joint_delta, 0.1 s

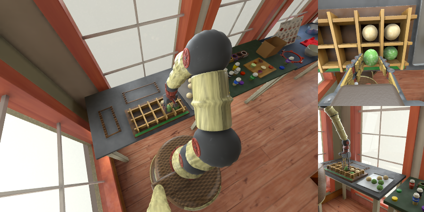R joints 13 2 42 111 0 25 -16, 430 -90 902, 0 0 -100, 5 -100 0, 51. Torso joints 251. Base. Camera 37 164 1726, 46 -20 -87, -39 -92 0

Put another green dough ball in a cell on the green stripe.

R498514508492499487503507
